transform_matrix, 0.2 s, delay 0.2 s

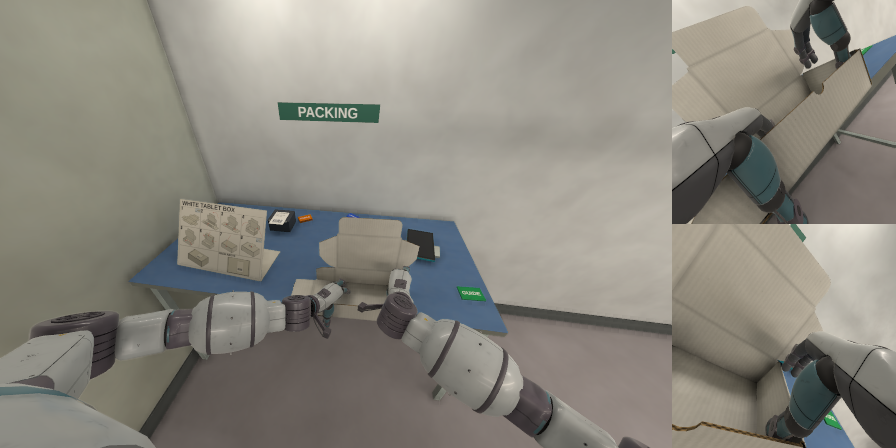R 693 -44 884, 44 -14 -89, 89 -5 45, 83, tips 21 6 153, 30 109 155, 6 109 155. L 625 169 797, 30 -10 -95, -91 26 -32, 119, tips 22 14 152, 30 -129 153, 6 -131 154. Base. Head 17 36. Camera 129 24 1551, 78 23 -58, 29 -96 0
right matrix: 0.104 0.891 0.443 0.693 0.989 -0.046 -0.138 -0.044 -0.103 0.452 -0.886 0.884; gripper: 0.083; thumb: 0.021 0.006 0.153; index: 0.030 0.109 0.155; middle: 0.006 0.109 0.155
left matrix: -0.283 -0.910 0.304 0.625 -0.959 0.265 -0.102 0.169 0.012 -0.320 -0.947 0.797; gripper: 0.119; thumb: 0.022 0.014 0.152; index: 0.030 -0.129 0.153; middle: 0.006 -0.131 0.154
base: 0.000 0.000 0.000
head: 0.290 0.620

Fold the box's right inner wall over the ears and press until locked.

right matrix: 0.058 0.891 0.450 0.705 0.993 -0.005 -0.118 -0.047 -0.103 0.454 -0.885 0.876; gripper: 0.084; thumb: 0.019 0.005 0.153
left matrix: -0.273 -0.930 0.247 0.624 -0.962 0.257 -0.097 0.171 0.027 -0.264 -0.964 0.785; gripper: 0.108; thumb: 0.022 0.013 0.152; middle: 0.004 -0.118 0.156
